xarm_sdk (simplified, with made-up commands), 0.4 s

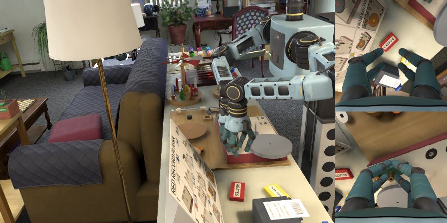R 341 145 104, 0 0 -100, -34 -94 0, 0, tips 18 -5 131, 19 8 131, -19 12 131, -19 -13 131. L 342 360 182, 0 -1 -100, -87 -49 0, 31, tips 18 23 131, 19 -24 131, -19 -23 131, -19 23 131. Base. Camera 513 1294 772, 5 -91 -42, -100 -2 -10
right.set_servo_cartesian([341.3, 145.1, 103.7, 179.8, -0.1, -20.2])
right.set_gripper_position(0)
right.move_thumb(18.5, -5.2, 130.5)
right.move_index(18.6, 7.8, 130.6)
right.move_middle(-18.6, 12.5, 131.4)
right.move_ring(-18.6, -13.2, 131.1)
left.set_servo_cartesian([341.5, 360.3, 181.5, 179.9, -0.4, -60.6])
left.set_gripper_position(232)
left.move_thumb(18.5, 23.1, 131.2)
left.move_index(18.6, -23.7, 131.2)
left.move_middle(-18.6, -23.1, 131.1)
left.move_ring(-18.6, 23.3, 131.3)
base.move(0.0, 0.0, 0.0)

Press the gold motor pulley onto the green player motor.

right.set_servo_cartesian([341.4, 145.2, 102.9, 179.8, -0.3, -20.1])
right.set_gripper_position(111)
right.move_thumb(18.5, -17.5, 131.4)
right.move_index(18.6, 17.9, 131.6)
right.move_middle(-18.6, 16.5, 131.4)
right.move_ring(-18.6, -16.3, 131.2)
left.set_servo_cartesian([341.6, 360.3, 181.6, 179.9, -0.4, -60.6])
left.set_gripper_position(235)
left.move_thumb(18.4, 23.0, 131.3)
left.move_index(18.6, -24.4, 130.6)
left.move_middle(-18.6, -23.2, 130.9)
left.move_ring(-18.6, 23.5, 131.3)
base.move(0.0, -0.1, 0.0)
